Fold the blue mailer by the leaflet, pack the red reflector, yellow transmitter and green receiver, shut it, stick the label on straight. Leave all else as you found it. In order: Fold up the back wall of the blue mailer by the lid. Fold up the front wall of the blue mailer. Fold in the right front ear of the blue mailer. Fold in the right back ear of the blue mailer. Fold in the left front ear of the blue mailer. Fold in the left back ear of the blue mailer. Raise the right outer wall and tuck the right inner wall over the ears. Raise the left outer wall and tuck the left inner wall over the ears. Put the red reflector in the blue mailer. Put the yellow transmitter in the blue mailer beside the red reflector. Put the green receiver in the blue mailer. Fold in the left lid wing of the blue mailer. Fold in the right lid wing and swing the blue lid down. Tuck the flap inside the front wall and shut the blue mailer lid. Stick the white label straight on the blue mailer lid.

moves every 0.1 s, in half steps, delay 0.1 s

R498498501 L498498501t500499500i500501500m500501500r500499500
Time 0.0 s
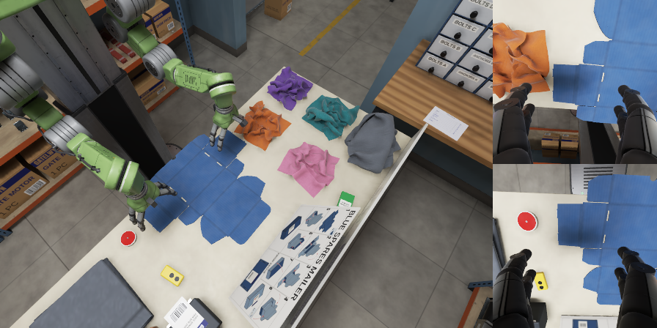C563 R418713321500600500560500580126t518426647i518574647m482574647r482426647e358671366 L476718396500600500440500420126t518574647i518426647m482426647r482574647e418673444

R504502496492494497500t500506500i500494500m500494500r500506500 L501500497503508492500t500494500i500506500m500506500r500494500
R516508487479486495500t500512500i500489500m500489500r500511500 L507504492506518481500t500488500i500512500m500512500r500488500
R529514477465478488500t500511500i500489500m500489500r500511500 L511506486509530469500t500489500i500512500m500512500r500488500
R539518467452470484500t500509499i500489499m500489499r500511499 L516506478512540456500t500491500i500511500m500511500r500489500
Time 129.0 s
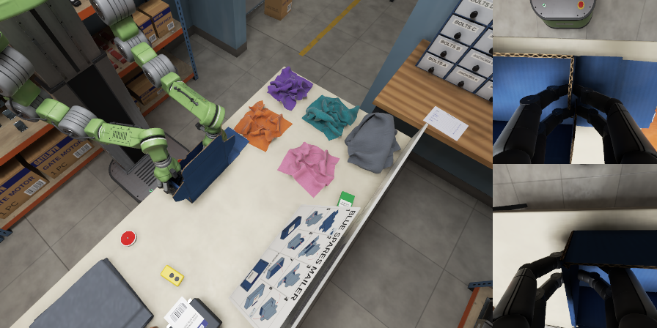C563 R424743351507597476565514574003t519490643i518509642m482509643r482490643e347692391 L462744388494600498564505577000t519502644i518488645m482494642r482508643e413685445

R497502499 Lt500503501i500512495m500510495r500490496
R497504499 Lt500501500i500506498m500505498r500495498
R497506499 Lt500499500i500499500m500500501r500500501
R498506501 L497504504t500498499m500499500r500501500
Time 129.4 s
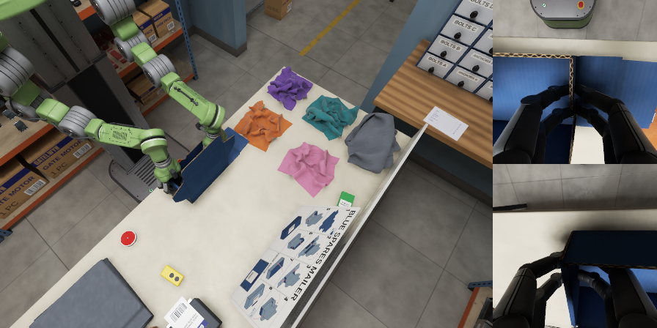C563 R424744351507597476565514574003t519490643i518509642m482509643r482490643e347692391 L462744388494600498564505577000t519505645i518490645m482494642r482509644e413685445

L499498503t500499499i500497501m500499500r500502500
L500488500500500500500i500498500m500499499
L502460499
L499434498498500501500
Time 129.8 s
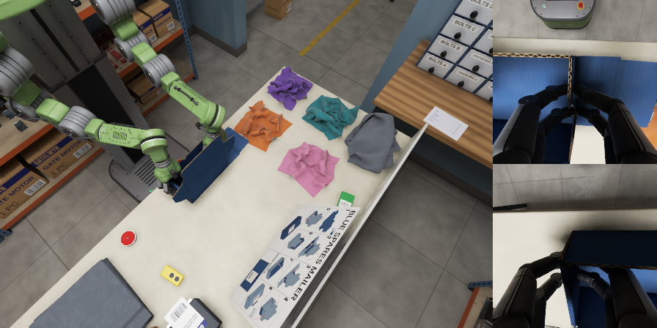C563 R424744351507597476565514574003t519490643i518509642m482509643r482490643e347692391 L462742388493600499564505577003t519504644i518486646m482492642r482511644e413685445

L494418487493500504500i500501500
L489416474485500510500i500502500m500501500
L482440455474500520500t500504500m500500501r500501500
L474470439464498527500t500507502i500501501m500498503r500502502
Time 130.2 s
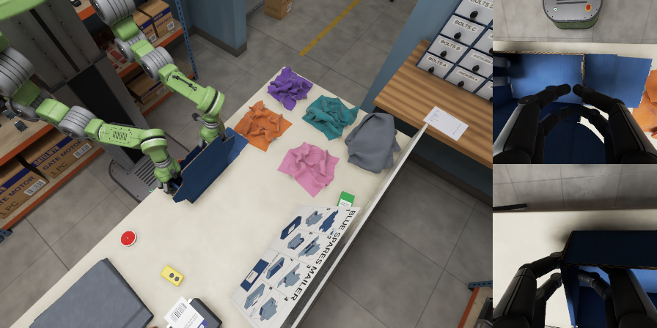C563 R424744351507597476565514574003t519490643i518509642m482509643r482490643e347692391 L460725384489599490563515576002t519504644i518486645m482492642r482511644e414677445

L470488432461498529500t500508502m500496504
L467496434461500529500t500506502m500496503
Ri500477489r500529482 L462504434459500530500m500497502r500501501
L459514436460498531500i500499500m500498501
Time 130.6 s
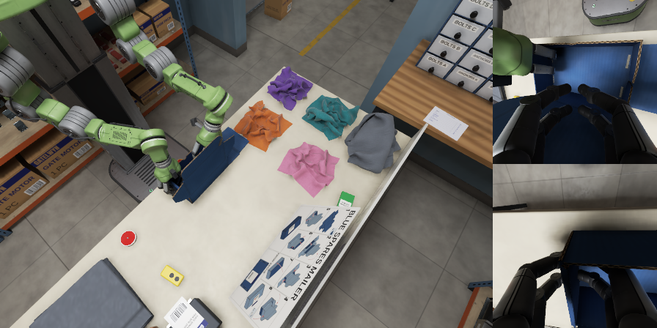C563 R424744351507597476565514574003t519490643i518509642m482509643r482490643e347692391 L453722368468587463556549567010t519512646i518487646m482488646r482513646e417676444

L455520438463498530500m500498501
L453522438468500525500t500501500
L457522446478500518500
L461522453486498512500
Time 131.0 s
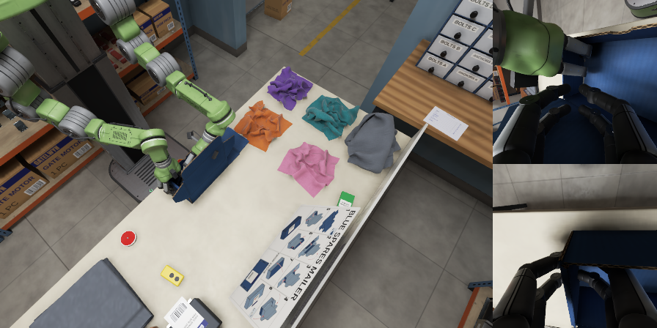C563 R424744351507597476565514574003t519490643i518509642m482509643r482490643e347692391 L443726354453568444543574552012t519513646i518486646m482487647r482514646e418682444

L464520460489500505500
L471514470493500504500
R498506501 L483508484
hold
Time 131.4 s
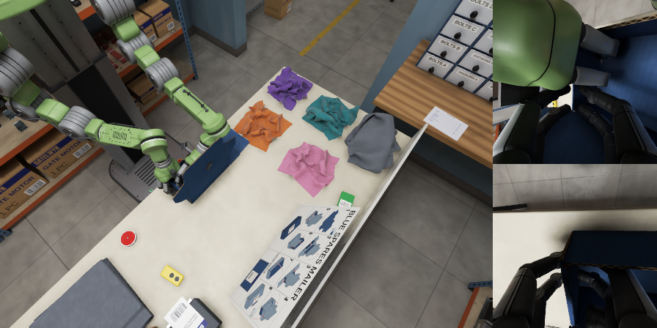C563 R424744351507597476566514574003t519490643i518509642m482509643r482490643e347692391 L437729346449562440539579548012t519514646i518486646m482486647r482514646e416685441

L500500500
hold
L498500501
L496506500500502500500
L495514498
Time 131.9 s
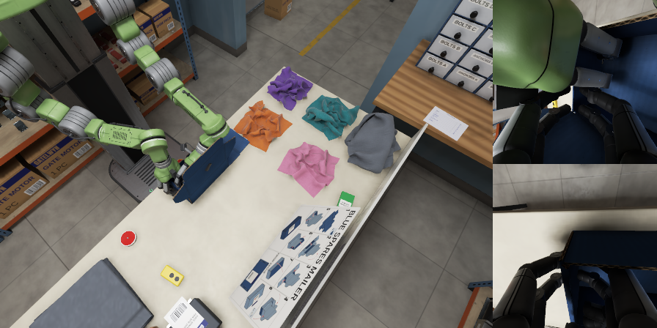C563 R424744351507597476566514574003t519490643i518509642m482509643r482490643e347692391 L436730346450562439539579547012t519514646i518486646m482486647r482514646e416686441

R498506501497498504500 L497518499500502500500
R499508503494498505500t500519489m500474485r500530481 L498516501
R499508503491500509500 L499516503
R499510503489500510500 L497520504
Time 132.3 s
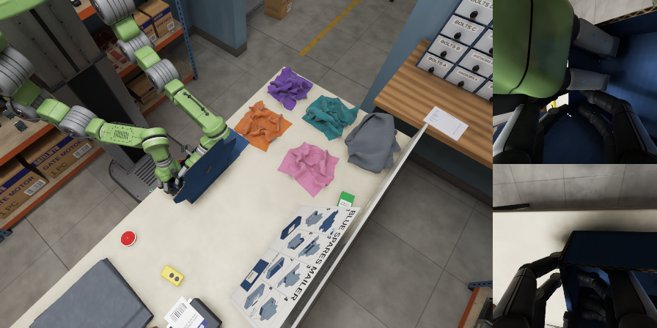C563 R424744351505596473565517574003t519490643i518509642m482509642r482490643e348692392 L436732346449561440540579546013t519514646i518484647m482485647r482514646e416686440

R499512503489498510500 L497524504i500503500
R499514503491498509500i500478489m500475486r500531480 L496526502m500504499
R498514501495500507500 L496526500i500507499m500506499
Li500509498m500508498
